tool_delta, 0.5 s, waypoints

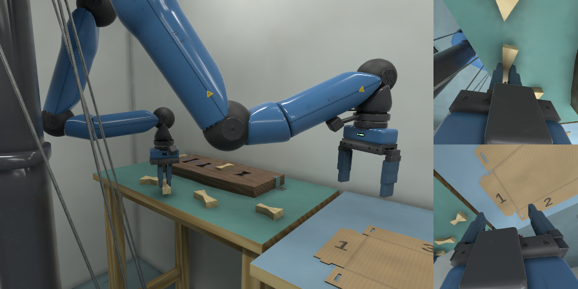R 322 193 595, 0 100 0, 43 0 -90, 94. L -176 315 944, 0 100 0, 95 0 31, 16. Base. Camera 352, 0 18 98, 100 -1 0

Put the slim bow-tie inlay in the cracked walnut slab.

L568537442500500518484 B500500500
